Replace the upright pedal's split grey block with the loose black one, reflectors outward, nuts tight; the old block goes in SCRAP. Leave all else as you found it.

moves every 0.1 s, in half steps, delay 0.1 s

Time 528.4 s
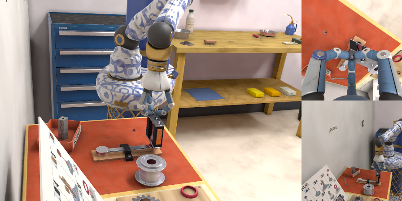C523 R510610482500600500539500408015t500484633i513508633m486508632e529520556

R499500498500388500500
R500500500500386500500
R498498501500384500500
R500498500498386501500t500503500i497498500m502499501e488492500
R501500502499386503500t500505500i495497500m504498501e504500502
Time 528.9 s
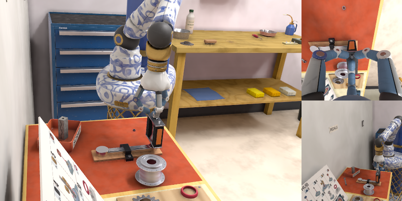C523 R510610481500600500599500486015t500484633i513508633m486508632e521514555

R501500502501388502500t500505500e503500501
R501500502500406500500t500505500i495497500m505497500e503502501
R500500500500430500500t500500499i498498499m505497499
R501500502500462500500t500501499i498498498m502499498
R500500500500486500500t500504497i495497496m505498496
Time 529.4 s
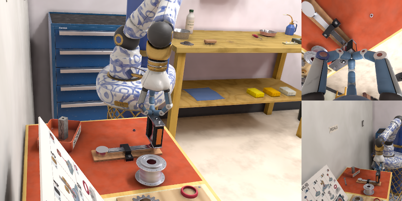C523 R510610482500600500577500563005t500489633i509505633m491505634e521514555

hold
Ri496497497
R500502500500508500500
R500502500500546500500t500504497i495496496m506497496
R500500500500590500500t500505497i494495495m506497495
